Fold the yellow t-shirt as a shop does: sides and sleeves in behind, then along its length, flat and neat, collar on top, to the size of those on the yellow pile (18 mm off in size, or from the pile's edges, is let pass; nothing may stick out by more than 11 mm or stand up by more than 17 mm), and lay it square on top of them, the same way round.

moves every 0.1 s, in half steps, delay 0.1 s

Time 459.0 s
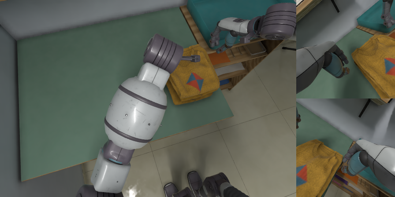C568 R575648373492600497461499592016t521540653i530576655m506576654e699581315 L509648350500600500515500401015t521460653i530424654m506425654e466634227

R511508503498502508500t500490500i500510500m500510500
R511510503496504509500t500489500i500511500m500511500
R511514503496504509500t500490500i500510500m500510500
R511518503497504511500
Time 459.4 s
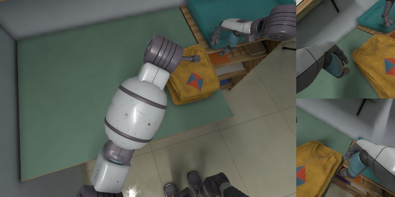C568 R577650374485599495463499593043t521526653i530590655m506591654e702581312 L509648350500600500515500401015t521460653i530424654m506425654e466634227

R511520503495504512500
R511522503495504512500
R508524502495504512500
R505524502497504511500
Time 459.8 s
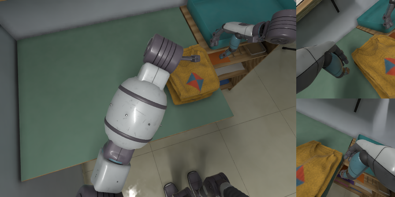C568 R579655375476597492466500594049t521523653i530593655m506594654e705581309 L509648350500600500515500401015t521460653i530424654m506425654e466634227

R503526501497502511500
R500528500498502508500
R501528502498502505500e498506496
R500528500497502504500
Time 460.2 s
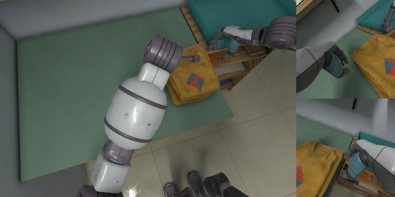C568 R579661375471595490467500594049t521523653i530593655m506594654e705583307 L509648350500600500515500401015t521460653i530424654m506425654e466634227

R500526500497502504500
R499526498497502504500
R500518500
R500510500
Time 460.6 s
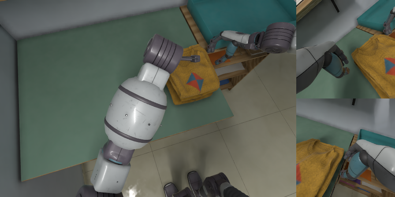C568 R578666375468594489468500595049t521523653i530593655m506593654e704585306 L509648350500600500515500401015t521460653i530424654m506425654e466634227

hold
hold
hold
R500502500
R497502499
